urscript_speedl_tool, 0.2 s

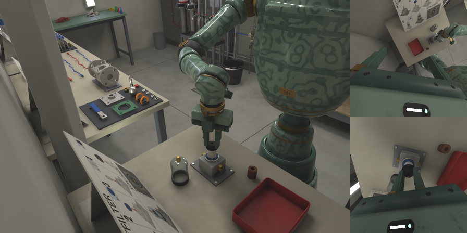R 74 496 571, 0 100 0, 90 0 -44, 23. L 256 30 321, -37 93 -9, 3 10 99, 110. Base. Camera 612, -5 56 83, 100 8 0

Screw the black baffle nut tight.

speedl(in_tool([0.003, 0.002, 0.000, -0.01, 0.00, 0.02]), a=5) # right
rq_move(148) # right
speedl(in_tool([0.000, 0.000, 0.000, 0.00, 0.00, 0.00]), a=5) # left
rq_move(0) # left
set_base([0.000, 0.000, 0.00])
